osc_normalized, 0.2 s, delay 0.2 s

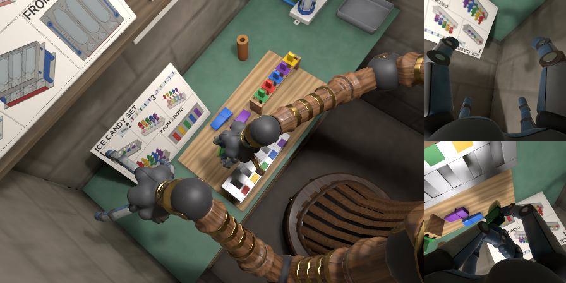R 551 285 185, 35 25 -90, 73 53 43, 0, tips 0 34 114, 30 0 180, 0 -6 140, -30 0 180. L 565 575 423, 59 40 -71, -80 12 -59, 195, tips 0 110 179, 110 0 179, 0 -110 179, -110 0 179. Base. Camera 271 431 1211, 31 -11 -94, -63 -77 -11

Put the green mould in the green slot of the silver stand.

[-0.055, -0.073, 0.056, 0.029, -0.034, 0.221, 1.00, 0.000, 0.000, 0.000, 0.000, 0.000, 0.000, 0.000, 0.000, 0.000, 0.000, 0.000, 0.000, 0.000, 0.000, 0.000, 0.000, 0.000, 0.000, -1.00, 0.000, 0.000, 0.000, 0.000, 0.000, 0.000, 0.000, 0.000, 0.000, 0.000, 0.000, 0.000, 0.000, 0.000, 0.000]
